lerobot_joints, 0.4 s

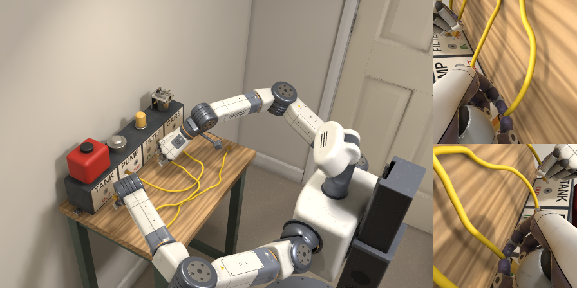R joints 110 13 -93 81 93 -51 -32, 622 99 35, 59 -5 -80, -3 100 -8, 0, tips 18 37 107, 19 54 107, 7 45 62, -10 43 56, -22 42 51. L joints -45 118 55 93 121 -55 -77, 606 337 34, 57 20 -80, -10 98 18, 0, tips 18 -35 106, 19 -52 107, 7 -45 63, -10 -43 56, -22 -42 51. Torso joints 412. Camera -158 1052 1173, 39 -65 -65, -83 -55 5
{"right_j1.pos": 110.2, "right_j2.pos": 13.2, "right_j3.pos": -92.9, "right_j4.pos": 81.2, "right_j5.pos": 92.9, "right_j6.pos": -50.9, "right_j7.pos": -32.2, "right_grip.pos": 0, "right_thumb_x.pos": 17.6, "right_thumb_y.pos": 37.4, "right_thumb_z.pos": 106.5, "right_index_x.pos": 19.1, "right_index_y.pos": 53.7, "right_index_z.pos": 107.2, "right_middle_x.pos": 6.8, "right_middle_y.pos": 44.9, "right_middle_z.pos": 62.2, "right_ring_x.pos": -10.1, "right_ring_y.pos": 43.3, "right_ring_z.pos": 55.6, "right_little_x.pos": -22.0, "right_little_y.pos": 42.0, "right_little_z.pos": 50.7, "left_j1.pos": -44.5, "left_j2.pos": 117.9, "left_j3.pos": 55.1, "left_j4.pos": 92.6, "left_j5.pos": 121.5, "left_j6.pos": -55.1, "left_j7.pos": -77.1, "left_grip.pos": 0, "left_thumb_x.pos": 18.2, "left_thumb_y.pos": -35.4, "left_thumb_z.pos": 106.5, "left_index_x.pos": 19.2, "left_index_y.pos": -52.1, "left_index_z.pos": 106.8, "left_middle_x.pos": 6.6, "left_middle_y.pos": -45.1, "left_middle_z.pos": 62.5, "left_ring_x.pos": -10.0, "left_ring_y.pos": -43.2, "left_ring_z.pos": 55.6, "left_little_x.pos": -22.0, "left_little_y.pos": -42.0, "left_little_z.pos": 50.5, "t1.pos": 411.9}

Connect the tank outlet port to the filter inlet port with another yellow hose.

{"right_j1.pos": 108.9, "right_j2.pos": 13.6, "right_j3.pos": -92.1, "right_j4.pos": 80.7, "right_j5.pos": 94.0, "right_j6.pos": -50.4, "right_j7.pos": -35.6, "right_grip.pos": 0, "right_thumb_x.pos": 18.5, "right_thumb_y.pos": 45.4, "right_thumb_z.pos": 102.5, "right_index_x.pos": 19.9, "right_index_y.pos": 46.7, "right_index_z.pos": 104.2, "right_middle_x.pos": 6.8, "right_middle_y.pos": 44.9, "right_middle_z.pos": 62.7, "right_ring_x.pos": -10.4, "right_ring_y.pos": 42.7, "right_ring_z.pos": 55.7, "right_little_x.pos": -21.6, "right_little_y.pos": 42.0, "right_little_z.pos": 50.6, "left_j1.pos": -45.7, "left_j2.pos": 118.0, "left_j3.pos": 55.9, "left_j4.pos": 91.4, "left_j5.pos": 123.4, "left_j6.pos": -55.7, "left_j7.pos": -80.5, "left_grip.pos": 0, "left_thumb_x.pos": 18.2, "left_thumb_y.pos": -43.4, "left_thumb_z.pos": 102.5, "left_index_x.pos": 20.7, "left_index_y.pos": -45.1, "left_index_z.pos": 103.4, "left_middle_x.pos": 6.6, "left_middle_y.pos": -44.9, "left_middle_z.pos": 63.2, "left_ring_x.pos": -10.4, "left_ring_y.pos": -42.8, "left_ring_z.pos": 55.7, "left_little_x.pos": -21.4, "left_little_y.pos": -41.3, "left_little_z.pos": 51.1, "t1.pos": 411.9}
